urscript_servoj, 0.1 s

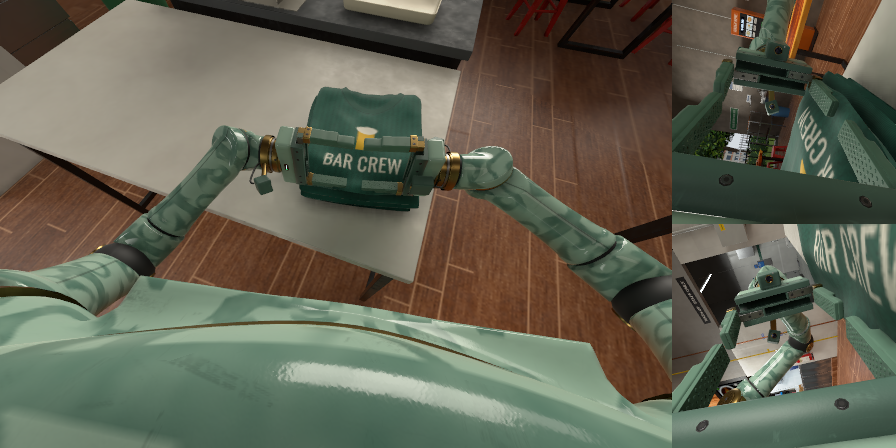R joints 45 42 -55 107 -61 47 -3, 430 -16 140, -2 100 -8, 1 -8 -100, 110. L joints 27 31 -29 108 129 -66 39, 431 33 137, 2 -100 -7, 0 7 -100, 109. Torso joints 275. Base. Head 8 66. Camera 151 8 486, 40 6 -91, 14 -99 0
servoj([0.7779, 0.7400, -0.9673, 1.8731, -1.0660, 0.8194, -0.0510]) # right
rq_move(0) # right
servoj([0.4667, 0.5437, -0.5098, 1.8900, 2.2496, -1.1528, 0.6823]) # left
rq_move(1) # left
set_torso([0.275])
set_base([0.000, 0.000, 0.0000])
set_head([0.1412, 1.1502])

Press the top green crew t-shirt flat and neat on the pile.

servoj([0.7748, 0.7386, -0.9669, 1.8694, -1.0652, 0.8213, -0.0575]) # right
servoj([0.4651, 0.5414, -0.5101, 1.8834, 2.2512, -1.1551, 0.6776]) # left
rq_move(0) # left
set_base([0.000, 0.000, 0.0002])
